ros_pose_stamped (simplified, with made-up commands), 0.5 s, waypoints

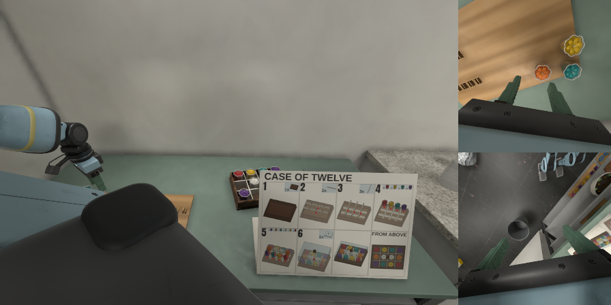R 330 -302 250, -1 1 -100, 0 100 1, 110. L 140 740 116, 1 -1 -100, -11 99 -1, 55. Base. Head 42 35. Camera 93 59 599, 61 55 -57, 67 -74 0
right_pose: {position: {x: 0.3296, y: -0.3016, z: 0.2504}, orientation: {x: 0.002, y: -1.000, z: -0.007, w: 0.005}}
right_gripper: {position: 0.1100}
left_pose: {position: {x: 0.1401, y: 0.7403, z: 0.1158}, orientation: {x: -0.057, y: 0.998, z: -0.006, w: 0.004}}
left_gripper: {position: 0.0552}
base: {forward: 0.0000, left: 0.0000, turn_left: 0.000}
head: {pan: 0.734, tilt: 0.610}

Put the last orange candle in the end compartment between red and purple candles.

right_pose: {position: {x: 0.3298, y: -0.3017, z: 0.2503}, orientation: {x: 0.002, y: -1.000, z: -0.007, w: 0.005}}
left_pose: {position: {x: 0.1281, y: 0.7509, z: 0.0889}, orientation: {x: -0.061, y: 0.998, z: -0.005, w: 0.004}}
